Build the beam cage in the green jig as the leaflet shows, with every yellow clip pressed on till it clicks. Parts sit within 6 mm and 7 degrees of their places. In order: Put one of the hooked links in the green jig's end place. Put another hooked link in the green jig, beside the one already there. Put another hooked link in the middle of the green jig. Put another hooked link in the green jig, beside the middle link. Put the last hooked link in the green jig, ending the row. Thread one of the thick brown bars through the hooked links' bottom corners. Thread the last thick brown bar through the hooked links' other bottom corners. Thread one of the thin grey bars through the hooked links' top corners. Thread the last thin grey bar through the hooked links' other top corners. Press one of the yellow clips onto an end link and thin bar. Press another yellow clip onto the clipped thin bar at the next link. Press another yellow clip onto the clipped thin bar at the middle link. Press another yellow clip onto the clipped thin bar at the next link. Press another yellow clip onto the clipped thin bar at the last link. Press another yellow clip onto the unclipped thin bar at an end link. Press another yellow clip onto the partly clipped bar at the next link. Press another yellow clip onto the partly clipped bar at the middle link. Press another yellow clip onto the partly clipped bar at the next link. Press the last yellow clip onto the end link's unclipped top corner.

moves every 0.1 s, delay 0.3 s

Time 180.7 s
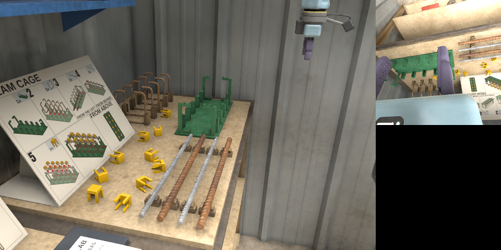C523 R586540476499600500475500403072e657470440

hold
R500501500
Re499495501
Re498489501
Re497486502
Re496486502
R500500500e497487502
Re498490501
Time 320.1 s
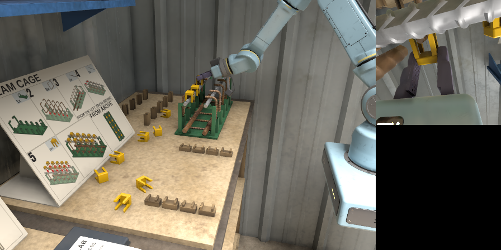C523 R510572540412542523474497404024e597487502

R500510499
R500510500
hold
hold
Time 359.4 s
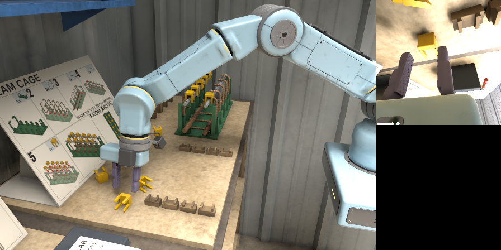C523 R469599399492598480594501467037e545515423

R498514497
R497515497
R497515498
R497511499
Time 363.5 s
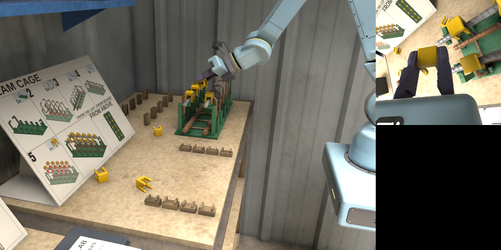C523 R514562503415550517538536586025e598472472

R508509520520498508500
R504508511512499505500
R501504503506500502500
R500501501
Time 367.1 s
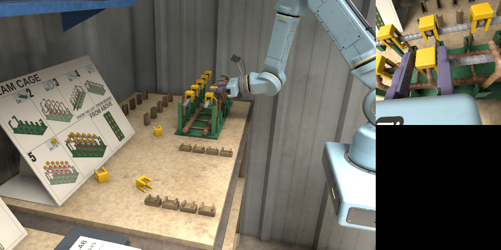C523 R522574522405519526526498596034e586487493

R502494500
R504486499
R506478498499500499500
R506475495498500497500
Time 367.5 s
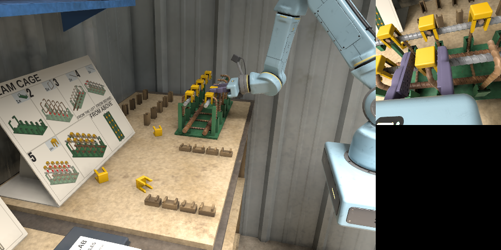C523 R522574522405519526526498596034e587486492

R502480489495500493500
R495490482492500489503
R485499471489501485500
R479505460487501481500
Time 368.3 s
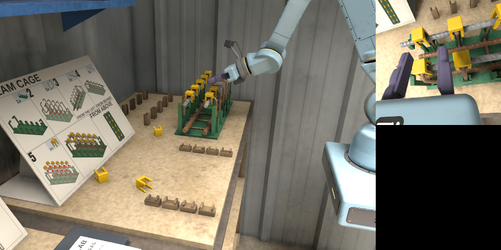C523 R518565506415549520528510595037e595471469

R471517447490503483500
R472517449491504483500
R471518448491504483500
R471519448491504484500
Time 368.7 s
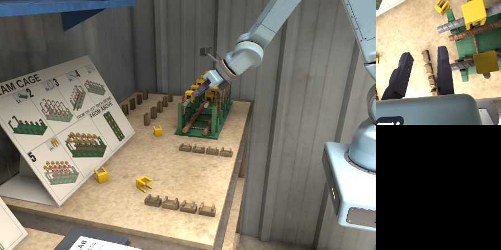C523 R505571483433573512536518592037e588473460

R472519449492504484500
R472520448492504483500
R472522449492505481500e459533486
R473523450492505480500
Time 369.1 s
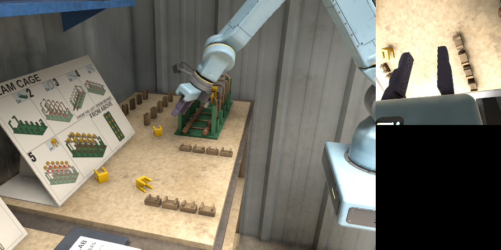C523 R492579460453588505546520587037e573481456

R476522452492505480500
R480521460493506480500
R485519467494506481500
R490517474494505482500
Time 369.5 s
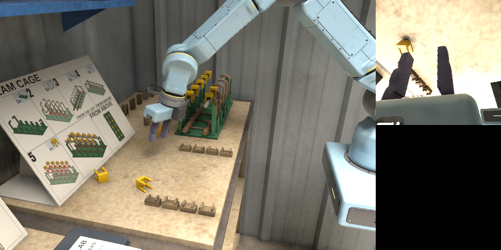C523 R480589437481598496557514581037e555498450

R495513484496504486500
R497511491498503491500
R499506495499501495500
R500502499
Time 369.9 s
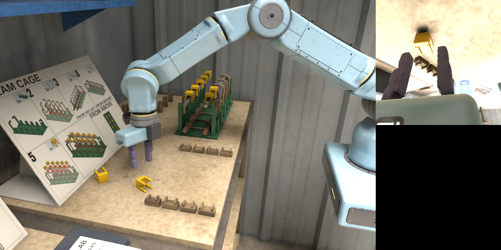C523 R474596424508599487566504575037e542517444

hold
hold
hold
hold
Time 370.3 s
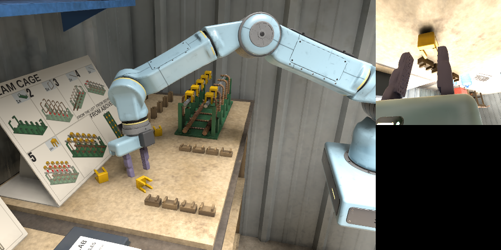C523 R473599422515598486568500574037e540521443

hold
R499500501
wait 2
R500501500
R501505499
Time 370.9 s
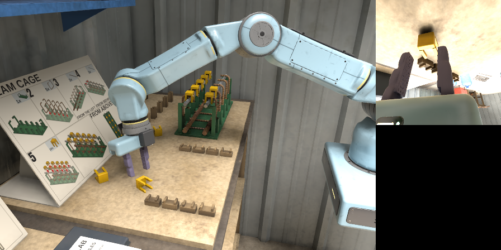C523 R473599422515598486568501574037e540521444

R502509498
R502514496499501500500
R502516496
R501515496
R500510497
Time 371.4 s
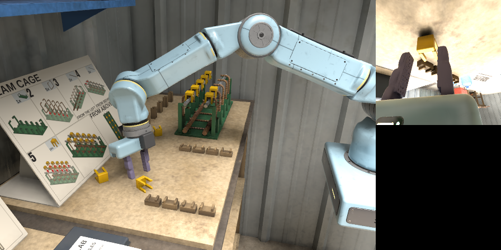C523 R473601422515598486568501574037e540522444

R500505498
hold
R500500500
R500500500500500500463
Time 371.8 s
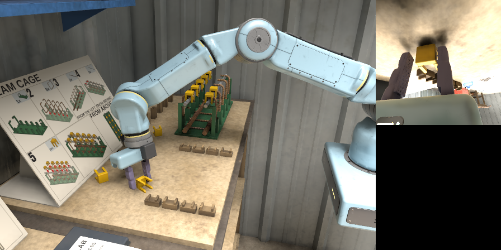C523 R474607420515598485568501573037e539524443

hold
R499500500
R499500500
hold
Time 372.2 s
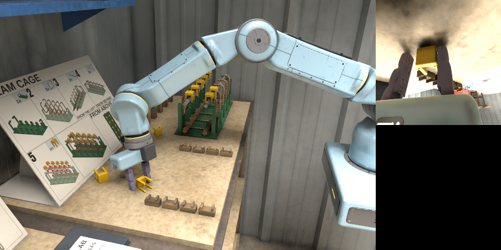C523 R474607420515598485568501573033e539524443

hold
hold
hold
R500493500
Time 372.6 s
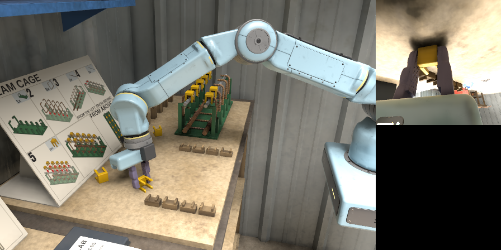C523 R474607420515598485568501573025e539525443

R500486500501500501500
R500480502501499504500
R501478506502499508500
R503478514504498515500
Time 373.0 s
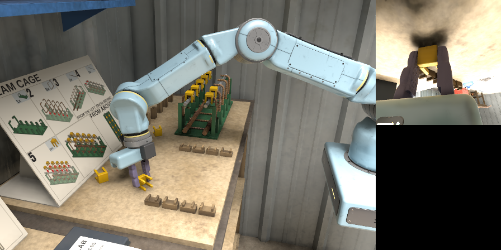C523 R474604420514598485568501573025e539523443

R505481520506497521500
R508482525507497523500
R509482529508497524500
R512479534508497524500
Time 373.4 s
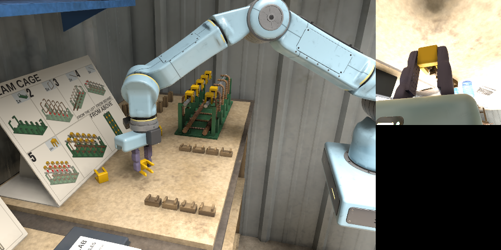C523 R475595426493599491564511576025e548507446

R515478539508496523500
R516477542509496523500
R517477544509497522500
R519476545508497520500
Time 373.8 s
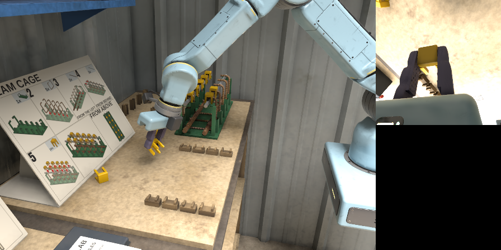C523 R480587441458591502554523581025e563489447

R521476550509497520500e522484486
R522476552509498519500e517488494
R523477554509498518500e513491506
R523479554509498516500e510494515
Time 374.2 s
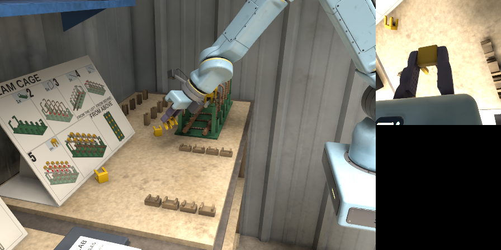C523 R489576461432572510542528586025e575479442

R524481555509499515500
R525483555508499514500
R526486556508498512500
R526489557508499511500
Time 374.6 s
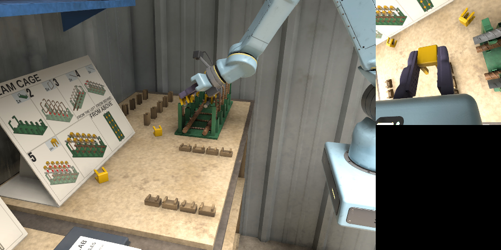C523 R500567485416551516533526591025e581475447

R526492556508499510500
R527495556508499508500
R528499557508500507500
R527503556508500506500
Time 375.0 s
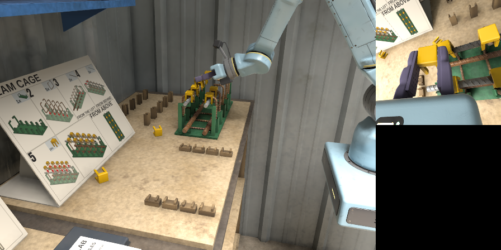C523 R512561510408534520528520594025e581477461

R524507550508500504500
R521511542508500503500
R514512528507500502500
R507511515505500500500
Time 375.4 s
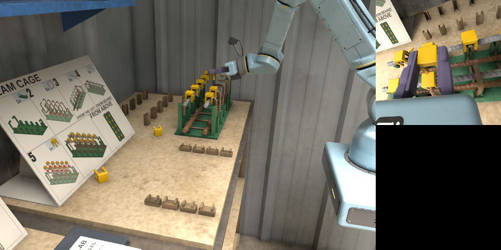C523 R523562534406523523526511596025e580483478

R503506506
hold
hold
hold
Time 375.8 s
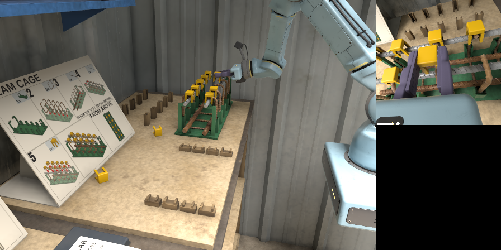C523 R527567542405520524526504597025e578488486

hold
R500506499500501501500
R501512499
R501514500
R500513500500500501500
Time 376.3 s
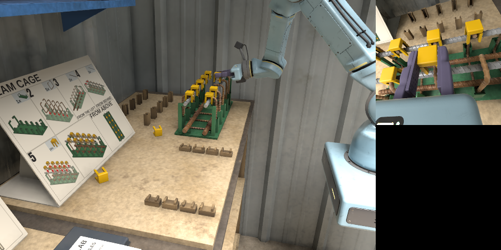C523 R527568542405520525526504596025e578489486

R500512499
R500511499
R500510499
R500509500
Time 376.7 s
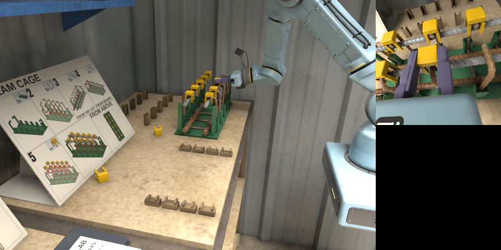C523 R527573542405519525527504596025e575493490

R499509500
hold
hold
R499505500
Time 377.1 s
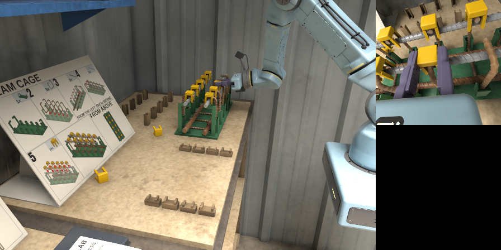C523 R528575542405518525527505596025e575494491

R499502500
R499500500
R500499500501500499500
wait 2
R500499500501500500510
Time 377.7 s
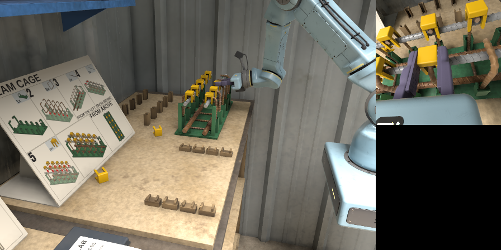C523 R527575542405519525527504596025e575494490

R500499500501500500509
hold
hold
hold
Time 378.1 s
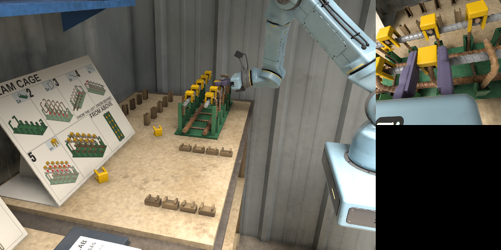C523 R528574542405519526527503596034e575494490

R501501501
R501501503
hold
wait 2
R502494500
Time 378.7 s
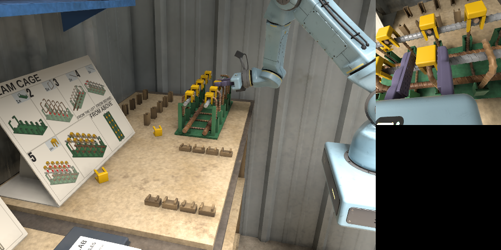C523 R528575543405519526527503596034e575494491

R504488499
R505480497498500500500
R504476494496500499503
R498480487492499497500
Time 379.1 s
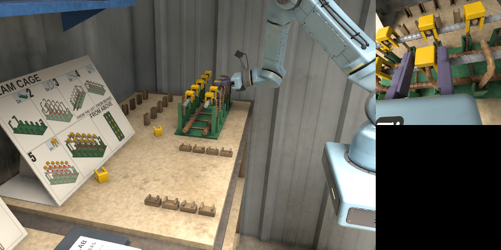C523 R528573543405519525527503596034e576492489

R488487480487498495500
R476492471485499493500
R468493462484500491500
R463495457486503490500
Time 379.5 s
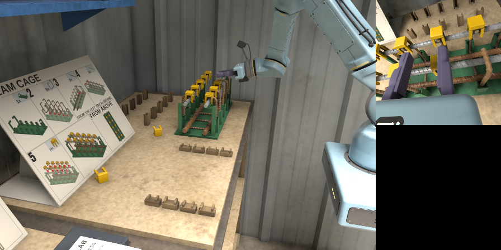C523 R529564538406524522526511596037e581484481

R460497456489506489500
R458501456492509488500
R459506459494512487500
R461514462496516487500
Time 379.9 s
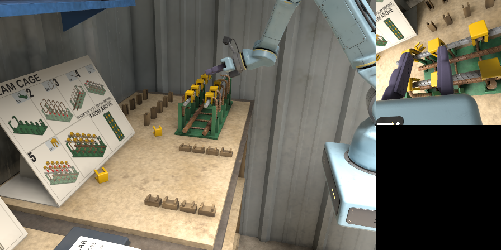C523 R514562522411541517531529591037e581477464

R463522464498519487500
R468529470500521488500
R473534475502522488500
R477539479503524488500
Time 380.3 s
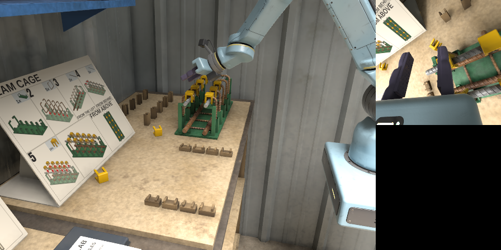C523 R496566504425559530554528580037e574480446

R481543484504525489500
R485545488504525490500
R491543494504523491500
R495537498504518493500
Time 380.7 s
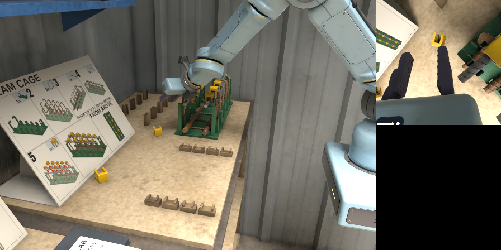C523 R485582493452570552582515556037e556499423

R498526501502510497500e485534490
R500515502e493517495
Re497506499
hold
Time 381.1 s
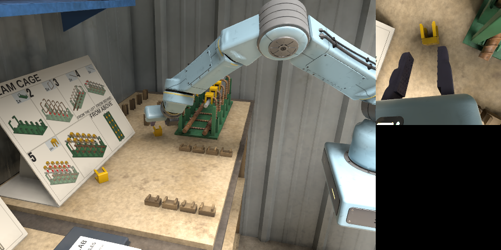C523 R481599490478571567596502530037e546519414

hold
R499504503501500499500
R498507506
R496510509
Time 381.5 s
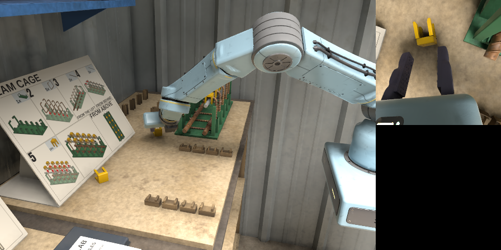C523 R481601491479571567596502528037e545521414

R496511511500499500500
R496511510
R496508507
R497504503
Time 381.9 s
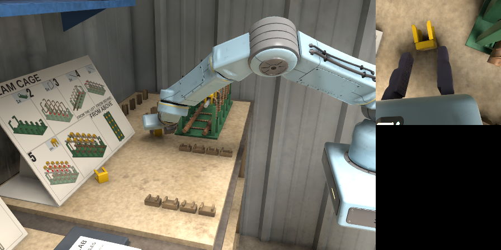C523 R480604494479571567596501528037e542524417

R499501501
hold
R500500500500500500463
hold
